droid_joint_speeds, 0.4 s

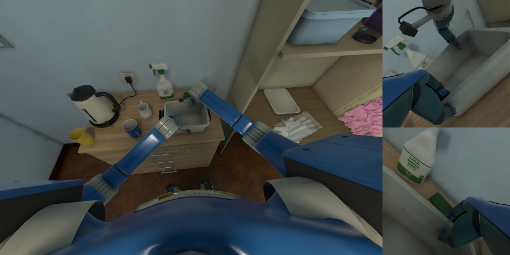R joints 37 18 -38 77 10 -71 49, 654 -81 134, -1 -1 -100, 100 -8 -1, 1, tips 16 38 124, 22 53 125, 5 53 125. L joints 15 19 -43 111 -5 -82 51, 487 46 134, 2 0 -100, -100 1 -2, 4, tips 15 -34 123, 21 -52 125, 3 -52 124. Torso joints 725. Base. Camera 119 -7 749, 51 -5 -86, -10 -99 0

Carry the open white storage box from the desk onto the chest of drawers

[0.00, 0.00, 0.00, 0.01, 0.00, -0.01, 0.00, 0.59, -0.002, -0.050, 0.001, 0.000, 0.052, 0.001, 0.000, 0.049, 0.000, 0.00, 0.00, 0.00, 0.01, 0.01, 0.00, -0.01, 0.56, -0.001, 0.045, 0.003, 0.001, -0.058, -0.001, 0.000, -0.052, 0.003, 0.000, 0.000, 0.000, 0.000]
